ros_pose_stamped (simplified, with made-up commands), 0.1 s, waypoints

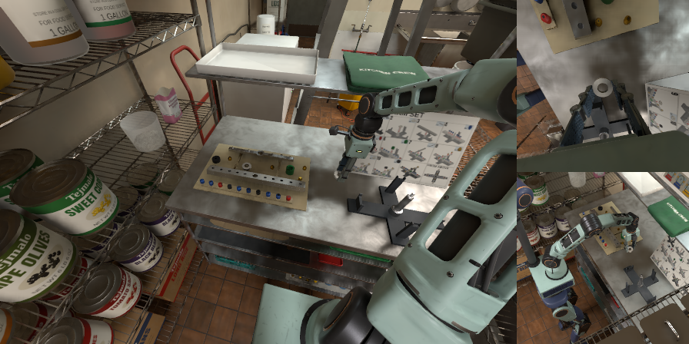R 543 -42 129, 1 1 -100, 100 1 1, 41. Base. Camera -4 154 677, 65 16 -75, 24 -97 0
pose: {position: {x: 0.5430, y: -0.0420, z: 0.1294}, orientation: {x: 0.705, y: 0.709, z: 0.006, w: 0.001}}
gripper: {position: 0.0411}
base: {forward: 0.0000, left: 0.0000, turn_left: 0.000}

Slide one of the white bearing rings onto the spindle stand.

pose: {position: {x: 0.5139, y: -0.1839, z: 0.1604}, orientation: {x: 0.707, y: 0.707, z: 0.000, w: -0.001}}
gripper: {position: 0.0313}
base: {forward: -0.0001, left: 0.0003, turn_left: 0.000}
